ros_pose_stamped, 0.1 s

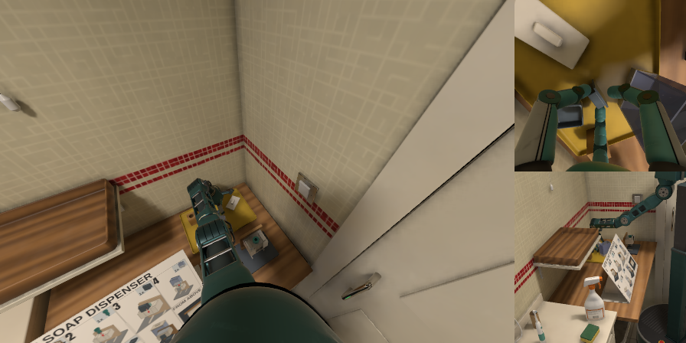R 583 194 43, -15 -7 -99, -95 28 13, 32, tips 0 -26 152, 18 10 150, -23 13 152. Base. Camera 111 -1 818, 70 -1 -71, -2 -100 0
pose: {position: {x: 0.5835, y: 0.1944, z: 0.0434}, orientation: {x: 0.600, y: -0.796, z: -0.017, w: 0.082}}
gripper: {position: 0.0321}
thumb: {thumb_x: 0.0000, thumb_y: -0.0255, thumb_z: 0.1524}
index: {index_x: 0.0181, index_y: 0.0105, index_z: 0.1497}
middle: {middle_x: -0.0230, middle_y: 0.0133, middle_z: 0.1524}
base: {forward: 0.0000, left: 0.0000, turn_left: 0.000}

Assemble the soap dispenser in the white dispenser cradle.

pose: {position: {x: 0.5835, y: 0.1944, z: 0.0483}, orientation: {x: 0.600, y: -0.796, z: -0.017, w: 0.082}}
gripper: {position: 0.0169}
thumb: {thumb_x: 0.0000, thumb_y: -0.0197, thumb_z: 0.1505}
index: {index_x: 0.0173, index_y: 0.0103, index_z: 0.1495}
middle: {middle_x: -0.0146, middle_y: 0.0086, middle_z: 0.1495}
